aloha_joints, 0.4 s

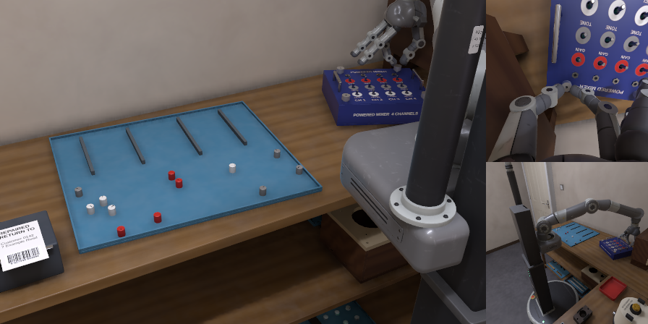R joints 25 67 -3 44 -21 82 -131, 733 -335 911, 0 0 -100, 17 99 0, 9, tips 0 -17 176, 30 124 157, 0 15 178, -30 125 157. Torso joints 787. Base. Camera -567 600 1549, 79 -28 -55, -33 -94 0
[0.440, 1.161, -0.052, 0.774, -0.366, 1.432, -2.292, 0.06, 0.000, -0.017, 0.176, 0.030, 0.124, 0.157, 0.000, 0.015, 0.178, -0.030, 0.125, 0.157, 0.787, 0.000, 0.000, 0.000]

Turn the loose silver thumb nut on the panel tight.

[0.473, 1.171, 0.035, 0.779, -0.444, 1.411, -2.740, 0.06, 0.000, -0.017, 0.176, 0.030, 0.125, 0.157, 0.000, 0.015, 0.178, -0.030, 0.125, 0.157, 0.787, 0.000, 0.000, 0.000]
